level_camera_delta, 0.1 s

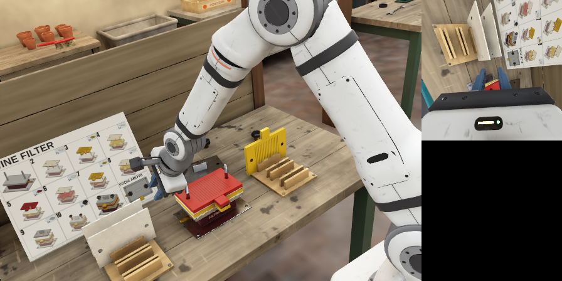R -218 574 742, -49 81 34, -34 -53 78, 26. Base. Camera 771, -7 52 85, 99 14 0

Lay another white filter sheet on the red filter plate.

R466507493487495485500 B500500500
